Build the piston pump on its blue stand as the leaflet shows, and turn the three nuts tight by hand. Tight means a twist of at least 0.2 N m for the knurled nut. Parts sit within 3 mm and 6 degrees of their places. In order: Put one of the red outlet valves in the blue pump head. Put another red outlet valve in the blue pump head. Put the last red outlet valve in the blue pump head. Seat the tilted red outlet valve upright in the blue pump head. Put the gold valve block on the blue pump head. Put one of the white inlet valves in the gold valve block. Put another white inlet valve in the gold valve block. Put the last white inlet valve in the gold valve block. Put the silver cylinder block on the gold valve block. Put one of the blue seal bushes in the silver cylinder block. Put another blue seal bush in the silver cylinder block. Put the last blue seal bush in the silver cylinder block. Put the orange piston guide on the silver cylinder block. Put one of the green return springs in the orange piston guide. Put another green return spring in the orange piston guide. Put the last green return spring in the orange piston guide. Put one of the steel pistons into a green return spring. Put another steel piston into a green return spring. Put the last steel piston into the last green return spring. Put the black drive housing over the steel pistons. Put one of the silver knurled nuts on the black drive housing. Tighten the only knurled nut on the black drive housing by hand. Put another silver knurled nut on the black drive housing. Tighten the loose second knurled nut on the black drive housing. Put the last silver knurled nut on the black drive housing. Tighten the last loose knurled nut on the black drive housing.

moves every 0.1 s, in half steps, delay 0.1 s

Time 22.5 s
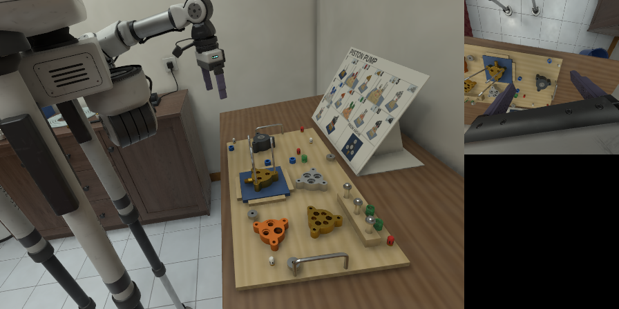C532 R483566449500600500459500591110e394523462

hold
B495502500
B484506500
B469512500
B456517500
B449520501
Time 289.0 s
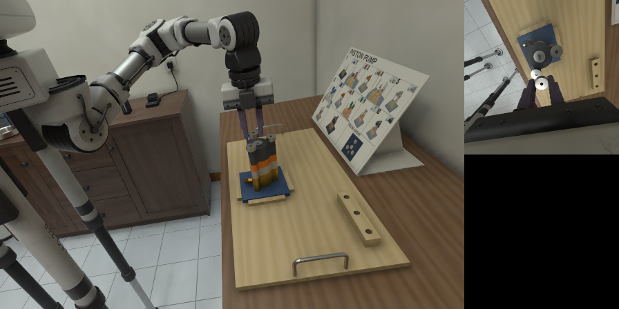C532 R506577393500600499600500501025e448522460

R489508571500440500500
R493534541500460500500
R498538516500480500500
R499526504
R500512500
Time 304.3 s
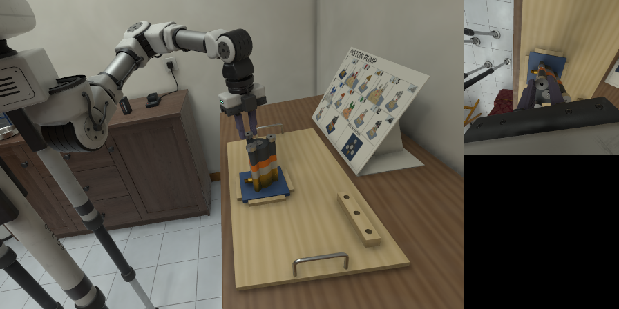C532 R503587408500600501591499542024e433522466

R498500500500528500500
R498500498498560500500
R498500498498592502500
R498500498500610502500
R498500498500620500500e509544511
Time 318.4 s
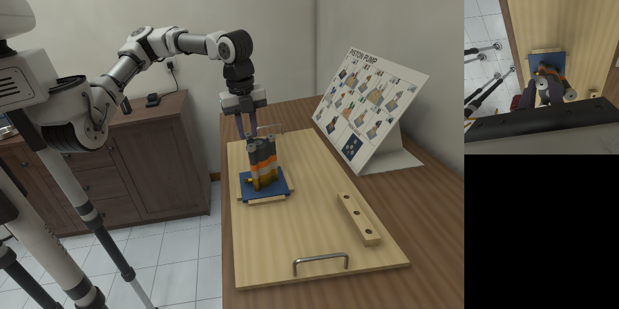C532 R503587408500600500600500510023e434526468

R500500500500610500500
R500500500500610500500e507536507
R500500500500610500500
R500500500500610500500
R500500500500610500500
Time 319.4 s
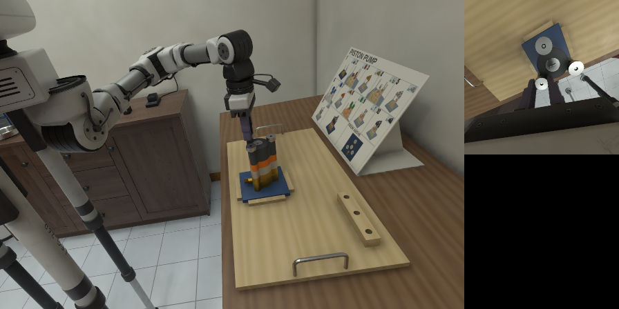C532 R504588408500600500470500405023e438541470

R500500502502608500500
R500500502502588500500
R500500502500568500500
R500500500500558500500
R500500500502558500500
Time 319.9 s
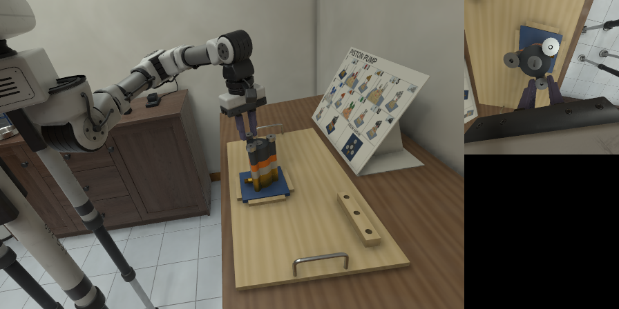C532 R503588408501600500409501459023e438544470

R500500502502558500500e498490500
R500500502500558500500e492472499
R500500502500556500500
R500500502502556500500
R500500502502558500500
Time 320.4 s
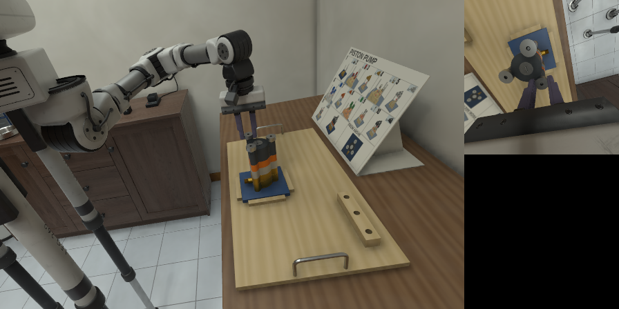C532 R503588408501600500400501509023e437542470

R500500502500556500500
R500500500500496500500
hold
hold
hold
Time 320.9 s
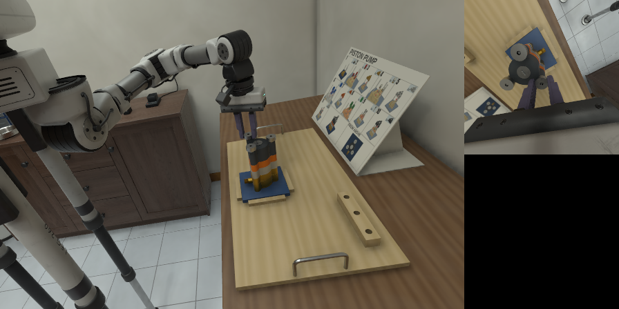C532 R503588408501600501404500528023e438542470

hold
R500500500500512500500
R500500500500528500500
R500500500500536500500
R500500500500536500500
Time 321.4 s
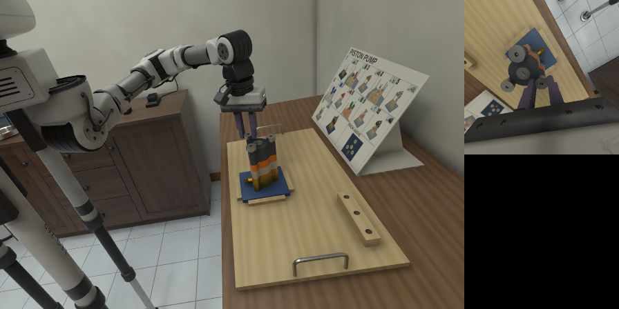C532 R503588408501600501408500538023e438543470

R500500500500528500500
R500500498500520500500
hold
hold
R500500500500504500511
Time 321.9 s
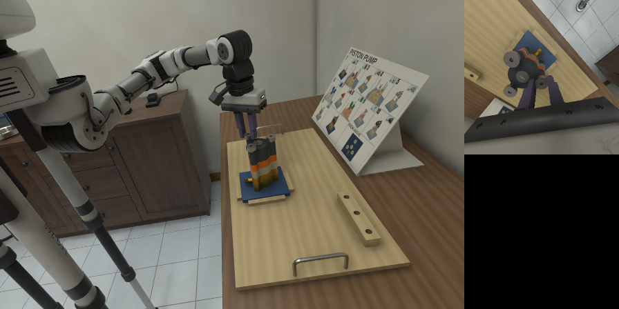C532 R503588408501600501415500553024e438544470

hold
hold
hold
R500498500500500500500
R500488500500496500500
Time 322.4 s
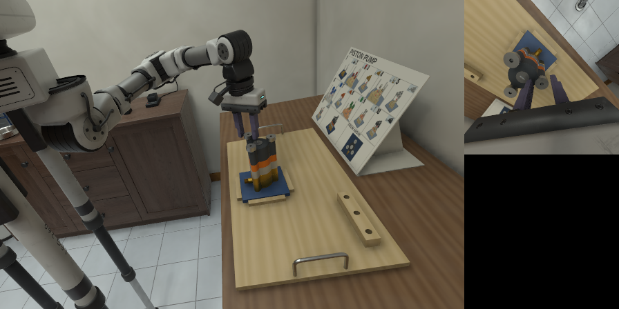C532 R503588408501600500416500554035e438544470

R502476498500494500500e496468498
R511470493e503448490
R524470489e518456484
R539482481e537476479
R551494476
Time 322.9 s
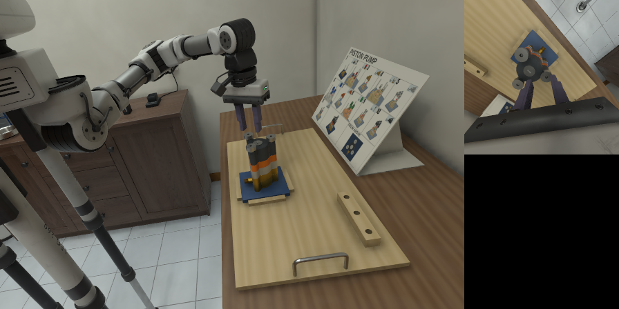C532 R507581406501600501414500552035e440536468

R556502473
R552506474
R532518484
R513528494
R502528498
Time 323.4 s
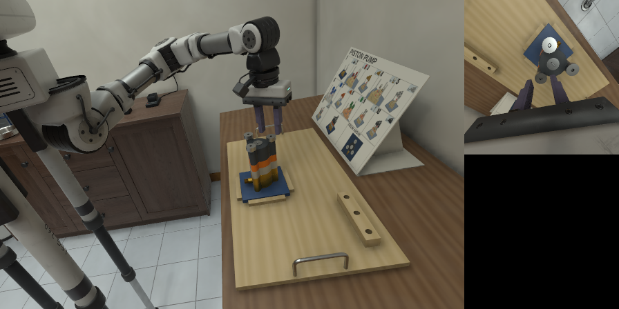C532 R518584401500600501414500552035e451535462

R500522500
R500512500
hold
hold
R500500500500500500465
hold
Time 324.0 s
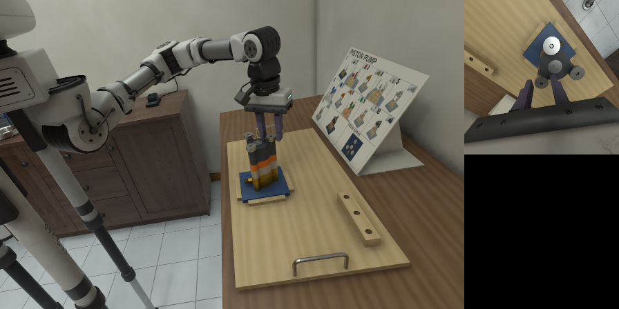C532 R518588401501600500414500552035e452538463

hold
hold
hold
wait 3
R500500500500514500500
R500500500500530500500
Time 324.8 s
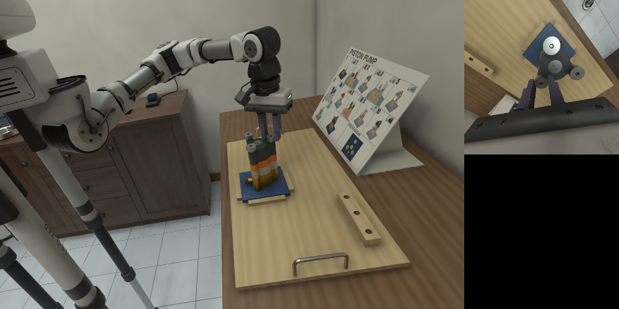C532 R518588401501600501415500552025e452538463

R500500500500536500500
R500500500500534500500
R500500500500526500500
R500500500500516500500
R500500500500508500500
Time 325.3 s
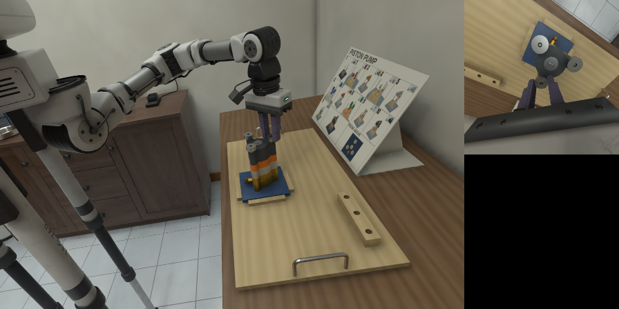C532 R518588400501600500432500573024e452539463

hold
hold
R500500502500514500500
R500500502500528500500
R500500500500536500500
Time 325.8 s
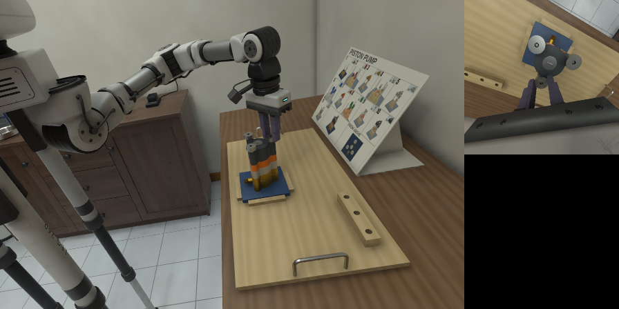C532 R518588401501600500438500579023e452540463

R498500500502536500500
R498500500502528500500
R498500502500518500500
R498500502500512500500
hold
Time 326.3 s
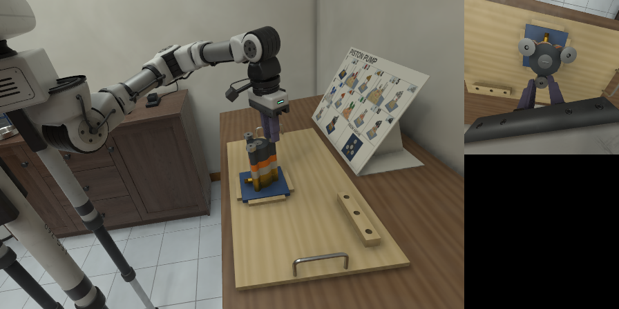C532 R518588400501600500457500590024e452541463

hold
R500500500500500500500
hold
hold
hold
R500500500500500500510
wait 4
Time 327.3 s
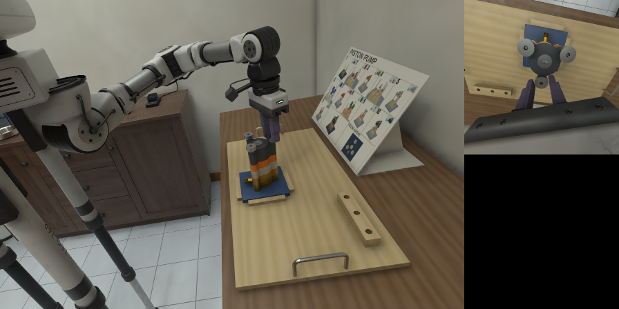C532 R518588400501600500458500591034e452541463

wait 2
R500490502
R498478502
R491470495
R480468485
R465478477
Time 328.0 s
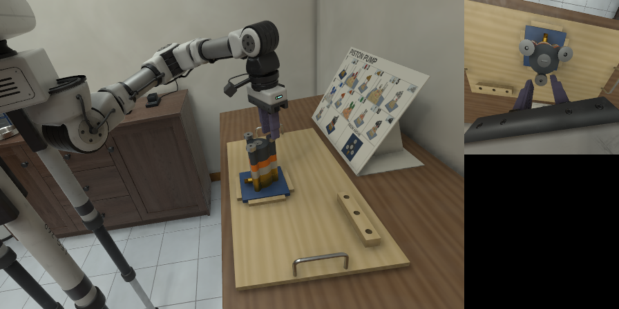C532 R518584400501600500458500591034e452539463

R453490470
R448500467
R450506467
R466518480
R485528492
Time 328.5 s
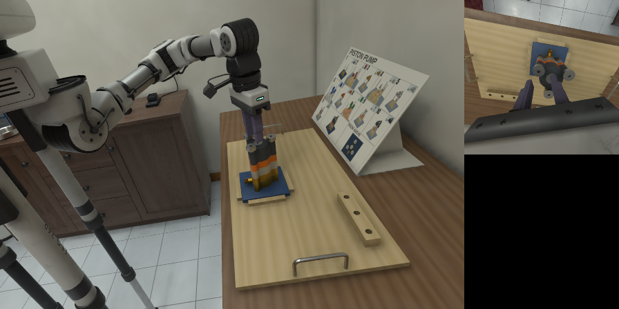C532 R506581393502600500458500591034e449537464

R498530498500498502500
R500524498
R500512500500500500500
hold
hold
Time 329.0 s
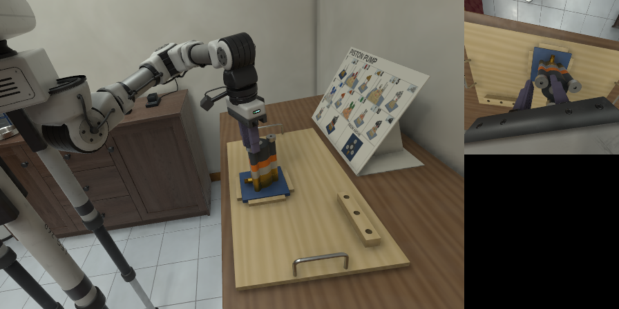C532 R504587392501600500458500591034e449539464

R500500500500500500466
hold
hold
hold
hold
hold
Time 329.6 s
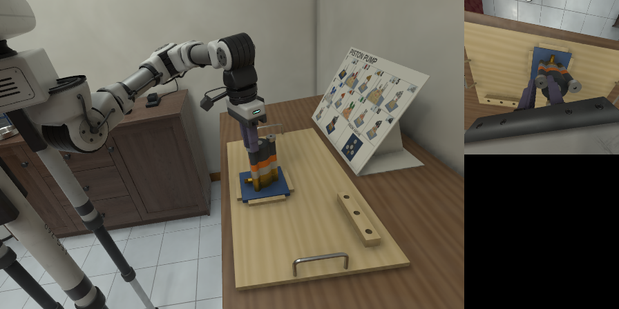C532 R504587392501600500458500591023e449539464

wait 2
R500500500500514500500
R500500500500530500500
R500500500502538500500
R500500502502536500500
R500500502500526500500
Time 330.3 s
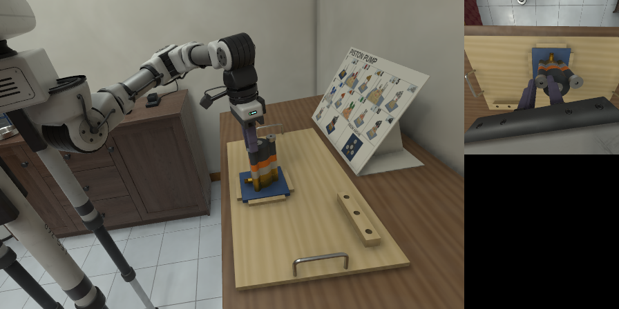C532 R504587392501600501475500597023e450540464

R500500502500518500500
hold
hold
R498500502500504500511
hold
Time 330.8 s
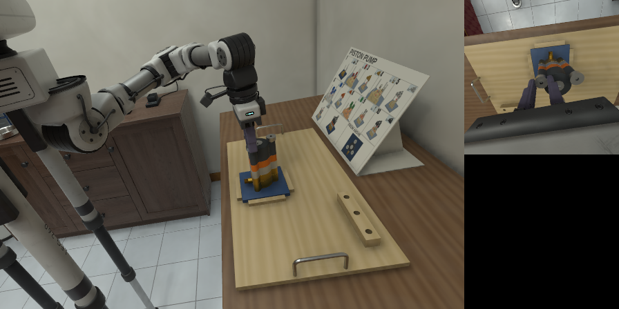C532 R505587392502600500485500599023e450541464

hold
hold
hold
hold
R502496498
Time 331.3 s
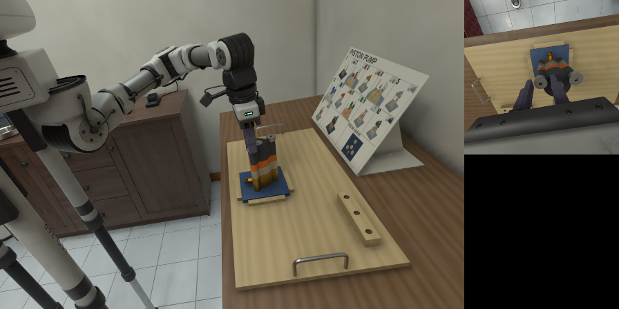C532 R504587392502600500486500599034e449542464

R502472498500498500500
R498444500500496500500
R482412500e481424491
R466392498500498502540e469408492
R448394495502500502540
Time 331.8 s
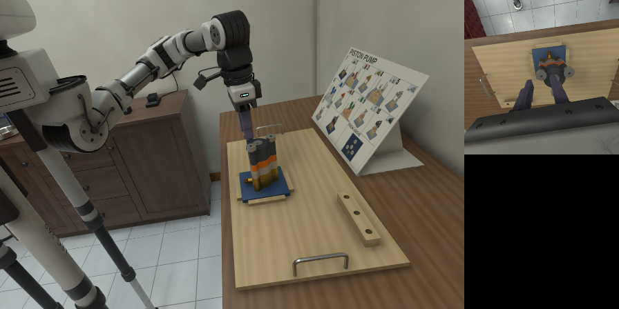C532 R502574392502600500484500599034e448534464

R438412496500500502540
R446438497500500502540
R462458497500500502540
R480480497500500502537
hold
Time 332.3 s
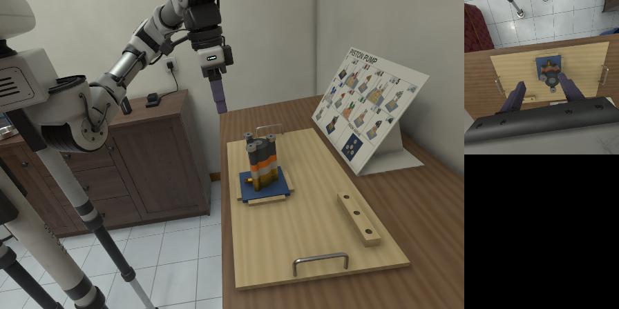C532 R490555391501600500485500599074e441521463

hold
hold
hold
hold
hold
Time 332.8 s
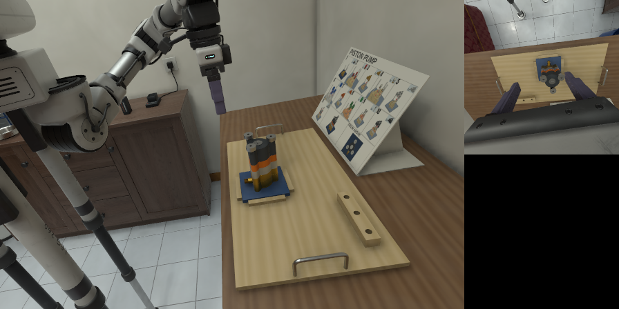C532 R489555391500600500484500599090e440521463

hold
hold
hold
hold
hold
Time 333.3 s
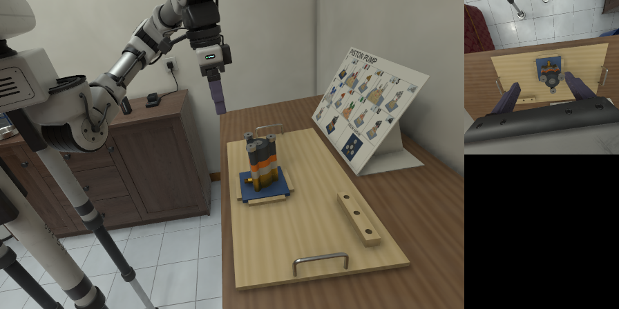C532 R489555391500600500484500599090e440521463

done
